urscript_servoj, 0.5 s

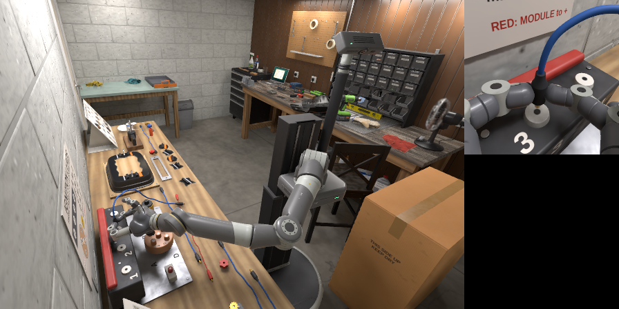R joints 45 108 -102 76 87 26 99, -9 -873 146, -55 -80 -26, -83 56 3, 9, tips 0 -20 157, 30 94 176, 0 13 161, -30 94 176. Torso joints 791. Base. Camera 789 -747 867, -79 36 -49, 38 92 5
servoj([0.7853, 1.8793, -1.7731, 1.3295, 1.5242, 0.4514, 1.7210])
rq_move(240)
set_thumb([0.000, -0.020, 0.157])
set_index([0.030, 0.094, 0.176])
set_middle([0.000, 0.013, 0.161])
set_ring([-0.030, 0.094, 0.176])
set_torso([0.791])
set_base([0.000, 0.000, 0.0000])

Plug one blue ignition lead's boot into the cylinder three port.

servoj([0.7808, 1.8707, -1.7252, 1.3191, 1.4823, 0.3976, 1.7695])
rq_move(255)
set_thumb([0.000, -0.010, 0.152])
set_index([0.030, 0.093, 0.177])
set_middle([0.000, -0.002, 0.153])
set_ring([-0.030, 0.093, 0.177])
set_base([0.000, 0.000, 0.0005])
